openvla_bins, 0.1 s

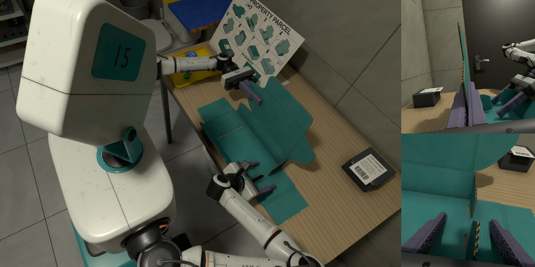R 230 154 939, 69 -2 72, 49 75 -44, 90. L 217 -122 940, 50 69 -52, -87 38 -33, 3. Base. Camera 891, 5 -53 -85

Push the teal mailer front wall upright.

130 127 129 128 127 129 180 128 128 128 128 128 128 0 128 128 128
